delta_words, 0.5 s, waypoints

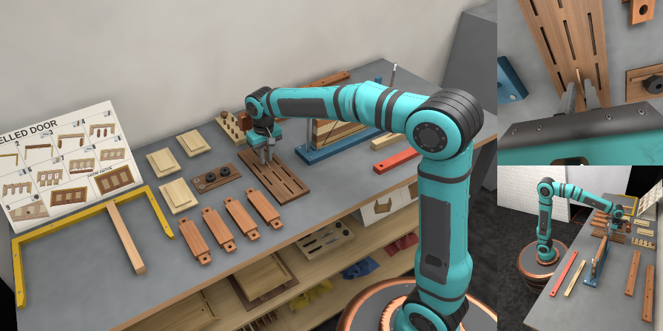R -13 873 1026, 0 100 0, -88 0 -48, 18. Base. Camera 915, -5 66 75, 100 8 0

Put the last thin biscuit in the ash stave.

R down 11 close 18
